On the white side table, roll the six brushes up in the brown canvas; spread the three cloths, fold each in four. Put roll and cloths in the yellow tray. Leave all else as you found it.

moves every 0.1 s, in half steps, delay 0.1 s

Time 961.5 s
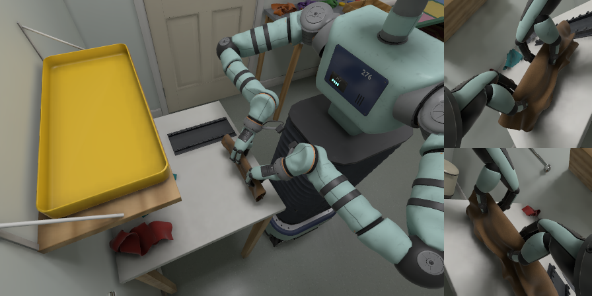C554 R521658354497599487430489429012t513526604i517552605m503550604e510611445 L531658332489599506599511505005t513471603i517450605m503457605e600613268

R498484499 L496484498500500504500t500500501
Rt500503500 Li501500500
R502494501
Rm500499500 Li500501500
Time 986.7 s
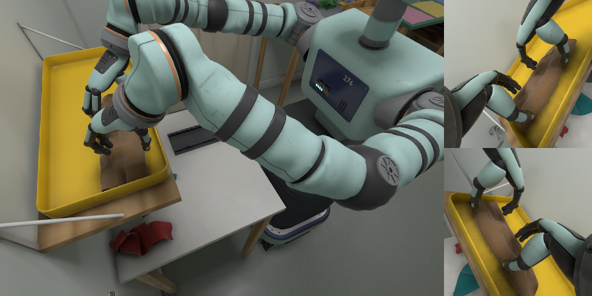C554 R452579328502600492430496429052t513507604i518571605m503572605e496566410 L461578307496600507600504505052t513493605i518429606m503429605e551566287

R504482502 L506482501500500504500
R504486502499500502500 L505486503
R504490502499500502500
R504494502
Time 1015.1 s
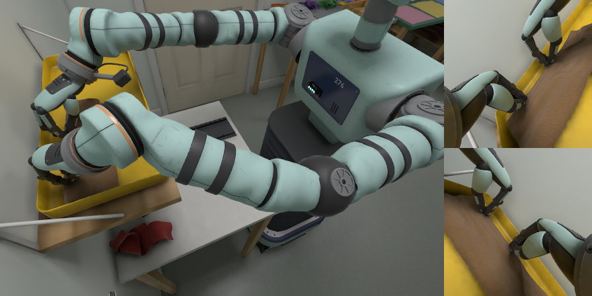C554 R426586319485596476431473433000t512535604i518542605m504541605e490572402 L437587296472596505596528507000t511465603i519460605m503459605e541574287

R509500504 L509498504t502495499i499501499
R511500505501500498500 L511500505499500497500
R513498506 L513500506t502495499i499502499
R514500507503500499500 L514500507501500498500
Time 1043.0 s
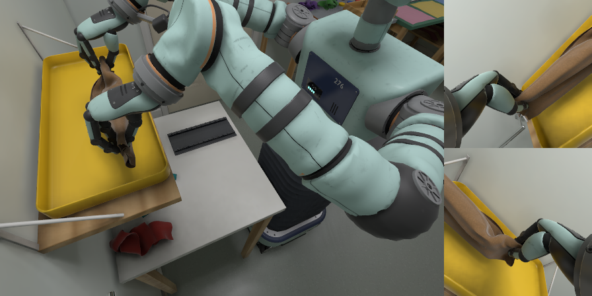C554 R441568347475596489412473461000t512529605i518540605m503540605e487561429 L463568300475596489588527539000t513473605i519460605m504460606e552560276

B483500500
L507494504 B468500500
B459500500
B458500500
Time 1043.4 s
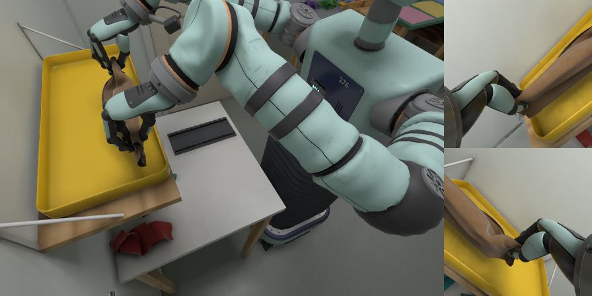C554 R449569350476596489412473461000t512529605i518540605m503540605e494560432 L470569303476596489588527539000t513473605i519460605m504460606e559560278

B465500500
B480500500
R479512489501500498500
hold
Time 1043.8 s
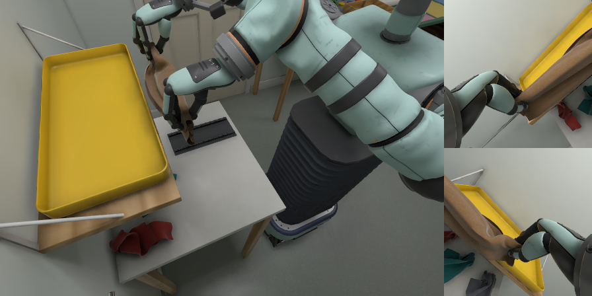C554 R464566357474596489412472461000t512529605i518540605m503540605e507561437 L485566310475596488588528539000t513473605i519460605m504460606e572560285

hold
hold
hold
hold
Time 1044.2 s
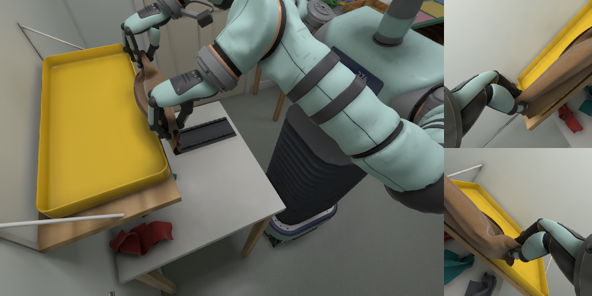C554 R460568355475596489412473461000t512529605i518540605m503540605e507561437 L481568308476596489588527539000t513473605i519460605m504460606e572560284

hold
hold
hold
hold
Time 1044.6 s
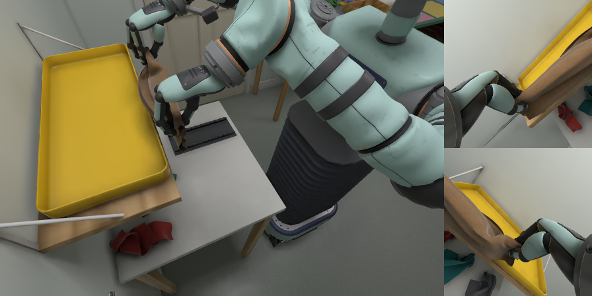C554 R461568356475596489412473461000t512529605i518540605m503540605e507561437 L482568308475596489588527539000t513473605i519460605m504460606e572560285

R515496505 L515496505
R524498510499500502500 L524498510499500502500
R528504512 L528504512
R528510512499500502500 L530510511499500502500
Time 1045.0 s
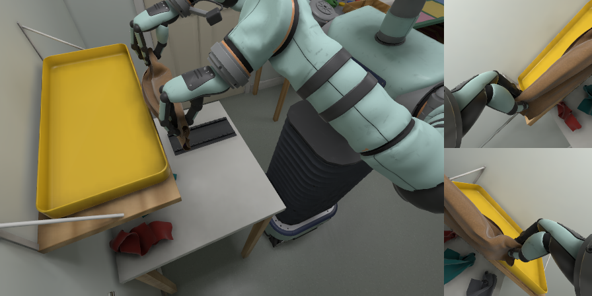C554 R464568357474596489412472461000t512529605i518540605m503540605e507561439 L485568309475596488588528539000t513473605i519460605m504460606e573560283

R530514512 L532514512
R533516514499500502500t502515495 L532516512501500503500
R534518512 L534518512
R534520512 L534520512
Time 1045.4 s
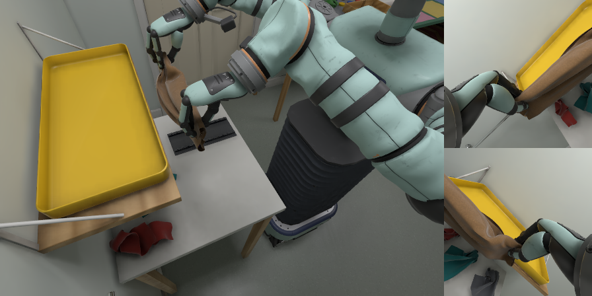C554 R470572359473595488413470461000t512529605i518540605m503540605e507562444 L491572312472595488587530539000t513473605i519460605m504460606e577561279

R530522511500500500500 L530522512500500500500
R522524509499500502500 L525524508499500502500
R518528504 L520528505
R516534504 L516532504
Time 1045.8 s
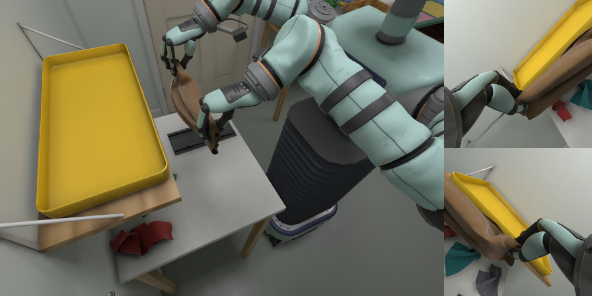C554 R476578361471595487413469461000t512529605i518540605m503540605e507563448 L497578314471595488587531539000t513473605i519460605m504460606e580563276

R516540504 L514538503500500500500
R516546504499500502500 L513546504
R513552504 L513554504499500502500
R513560504 L514560503
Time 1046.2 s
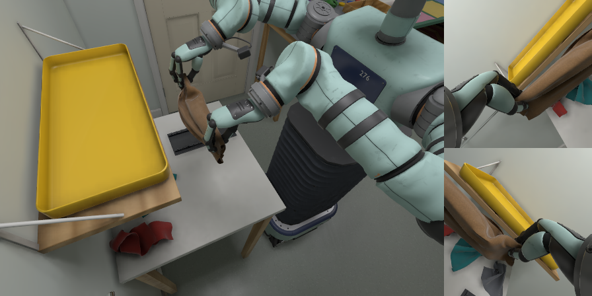C554 R479588362471595487413468462000t512529605i518540605m503540605e506567450 L500588315471595488587532539000t513473605i519460605m504460606e581567274

R514564503 L514564503
R513568502 L514566503
R513570502 L513570502
R513570502499498502500 L512572504
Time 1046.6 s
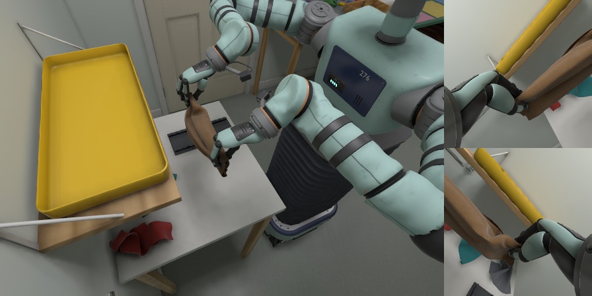C554 R481604362471595487413468462000t512529605i518540605m503540605e505575451 L502604315470595487586532539000t513473605i519460605m504460606e582575271

R511570501 L510572503499500502500
R511570501 L510570503
R508570502 L509568500
R507568499499500502500 L507566499
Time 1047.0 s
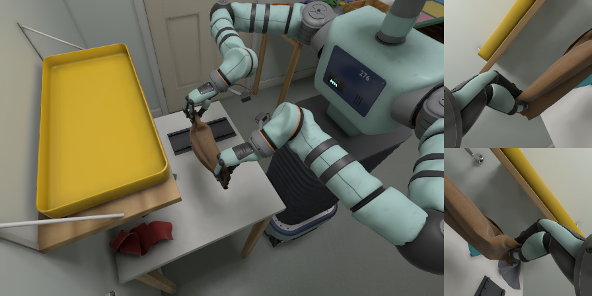C554 R483620362470594486414467461000t512529605i518540605m503540605e505585452 L504620315470594487586533538000t513473605i519460605m504460606e583585270

R507564499e503538495 L507564499499500502500e504536502
R504558500e503532495 L507560499e503532504
R503554499499500502500e503534495 L505554498499500502500e503534504
R503554499e505536494 L502554496e503534504
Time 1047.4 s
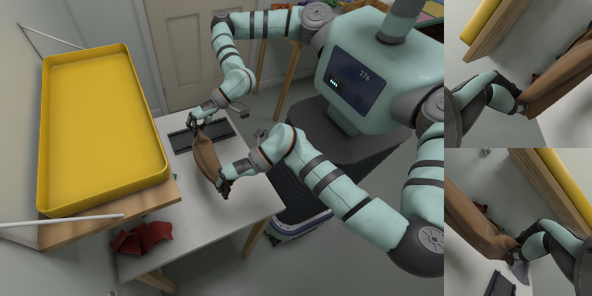C554 R483634362469594486414466461000t512529605i518540605m503540605e505594451 L505635315469594486586534538000t513473605i519460605m504460606e584593270

R502554496499500502500e506536492 L499552497499500502500e504532506
R500552496e506534492 L501552498499500502500e503532508
R499550497499500502500e506532492 L500552496e504530506
R500552496499500502500e507530490 L500550496499500502500e503530508
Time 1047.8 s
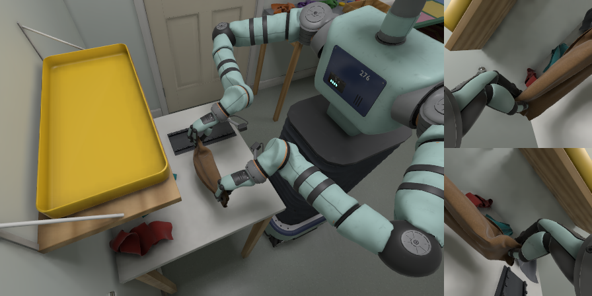C554 R483647361468594486415465461000t512529605i518540605m503540605e507601450 L504647314468594486586535538000t513473605i519460605m504460606e585601271

R499546497e507528490 L499546497e501528507
R501542498498500504500e506526492 L499542497498500504500e501524507
R501536498 L501536498e501522507
R501530498 L503530499e501518507
